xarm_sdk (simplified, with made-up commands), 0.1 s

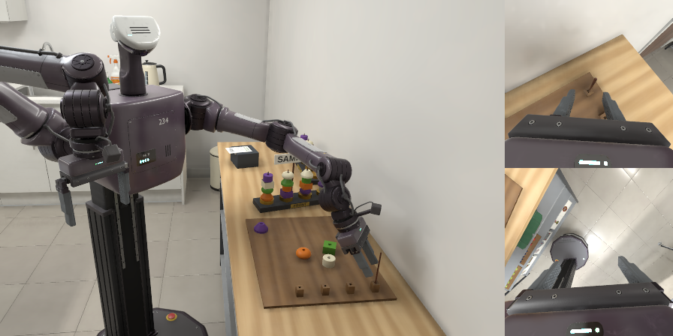R 331 -294 318, 0 0 -100, 0 -100 0, 110. L 738 223 80, 57 10 -82, 17 -99 0, 52. Base. Camera 994 -640 702, -57 73 -38, 78 62 3
right.set_servo_cartesian([331.4, -294.4, 317.8, -179.9, 0.1, 0.0])
right.set_gripper_position(850)
left.set_servo_cartesian([737.7, 222.6, 80.4, -179.8, -35.1, 9.7])
left.set_gripper_position(402)
base.move(0.0, 0.0, 0.0)

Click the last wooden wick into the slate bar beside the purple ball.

right.set_servo_cartesian([331.7, -294.7, 317.6, -179.9, 0.1, 0.0])
left.set_servo_cartesian([753.5, 223.6, 68.4, -179.8, -35.2, 9.6])
left.set_gripper_position(199)
base.move(-0.1, 0.1, 0.0)
